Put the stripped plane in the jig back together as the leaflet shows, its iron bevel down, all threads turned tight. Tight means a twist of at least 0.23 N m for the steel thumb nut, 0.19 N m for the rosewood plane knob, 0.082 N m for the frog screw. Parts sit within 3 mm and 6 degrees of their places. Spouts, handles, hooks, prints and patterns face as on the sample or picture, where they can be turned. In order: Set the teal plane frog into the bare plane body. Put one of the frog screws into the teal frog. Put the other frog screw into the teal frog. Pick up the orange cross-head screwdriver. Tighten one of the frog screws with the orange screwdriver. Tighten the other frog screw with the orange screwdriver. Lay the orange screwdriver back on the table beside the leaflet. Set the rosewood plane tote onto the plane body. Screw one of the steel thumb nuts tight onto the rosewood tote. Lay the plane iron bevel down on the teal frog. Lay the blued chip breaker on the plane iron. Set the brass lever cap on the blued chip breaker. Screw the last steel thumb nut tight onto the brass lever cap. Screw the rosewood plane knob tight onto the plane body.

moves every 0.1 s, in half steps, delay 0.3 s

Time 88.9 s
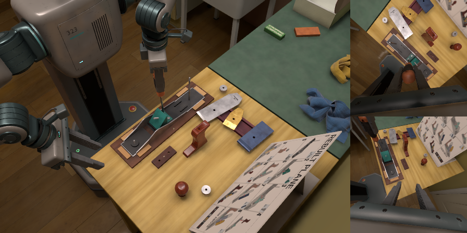C556 R445694346549586513525500403050e330648321 L485691407499600500511500401035e519578471

hold
L500500503497510500500
L500502503497526500500
L500504503497554500500
L500504503500580500500
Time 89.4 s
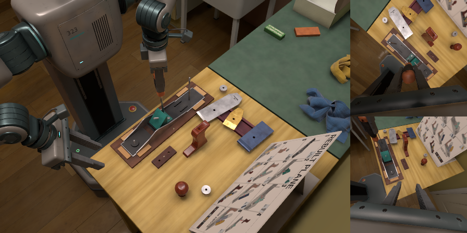C556 R445694346549586513525500403050e330648321 L485691407499600500511500401035e519578471

L500504503500606500500
L500504503500624500500
L500504503499632501500e564566488
L501504501499636501500
L501504501499636501500
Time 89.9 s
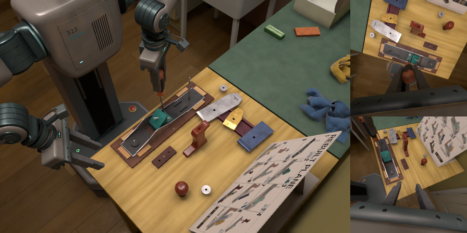C556 R445694346549586513525500403050e330648321 L485691407500600500458500409035e526584470

L501504501499636501500e549564484
L500502503499634501500
L500502503499634501500
L500502503499636501500e537560485
L500502503499636501500
